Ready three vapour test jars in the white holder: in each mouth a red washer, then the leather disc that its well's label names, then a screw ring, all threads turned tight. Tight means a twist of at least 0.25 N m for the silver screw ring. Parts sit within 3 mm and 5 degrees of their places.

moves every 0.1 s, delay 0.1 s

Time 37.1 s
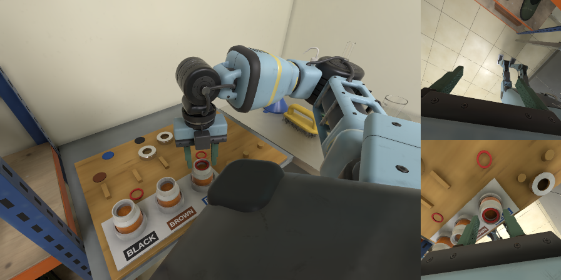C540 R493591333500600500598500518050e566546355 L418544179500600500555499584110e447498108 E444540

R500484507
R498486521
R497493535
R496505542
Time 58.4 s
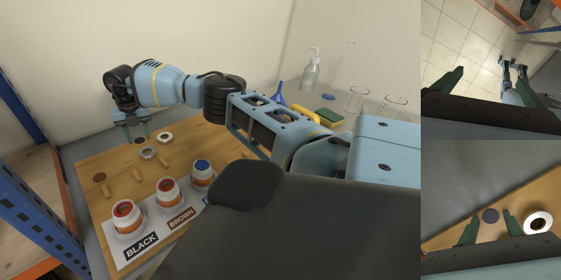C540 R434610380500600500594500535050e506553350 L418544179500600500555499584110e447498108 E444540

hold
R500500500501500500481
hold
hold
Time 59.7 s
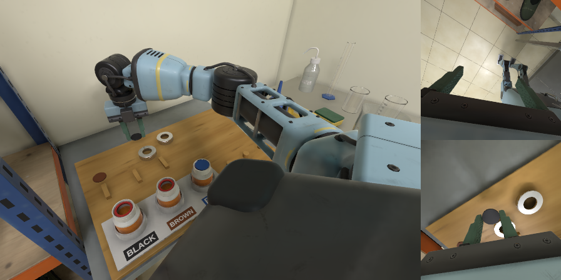C540 R437598368500600501594500535035e513549353 L418544179501600500555499584110e446498108 E444540

R512487450
R511487450
R511489449
R511487449499500500500
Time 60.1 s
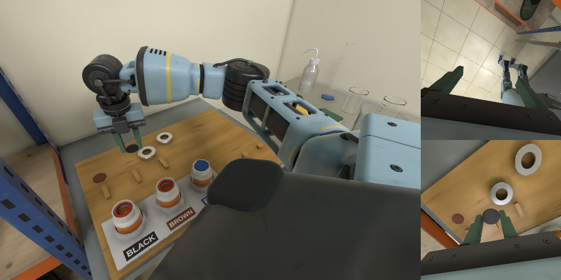C540 R442593346500600501594500535035e519547355 L417545179501600500555499584110e446498108 E444540

R512487449
R512487450
R511487449
R511488449e490492497
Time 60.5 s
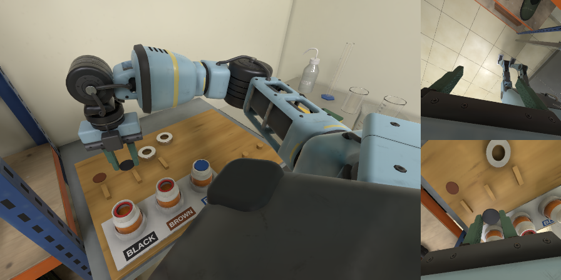C540 R448588325500600501594500535035e518546355 L417545179501600500555499584110e446498108 E444540

R510489451e487491496
R510490455e487493496
R508493463
R506495474
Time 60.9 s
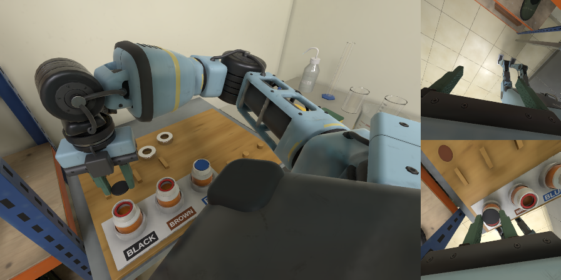C540 R453583306500600501594500535035e513542353 L418544179500600500555499584110e446498108 E444540

R503497487
hold
hold
hold
R500513500
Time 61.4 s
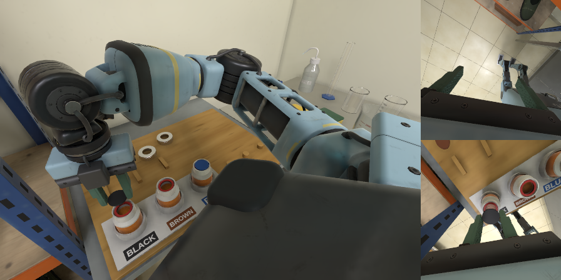C540 R453582302500600500594500535035e511541352 L418544179500600500555499584110e446498108 E444540

R500524500
R500522500
R500513500
R500506500
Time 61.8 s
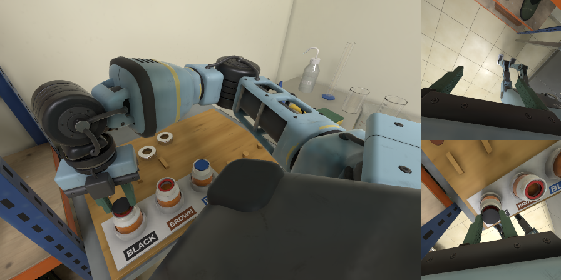C540 R453590302500600500594500535035e512546352 L418544179501600500555499584110e446498108 E444540

R500503500500500500515
hold
hold
hold
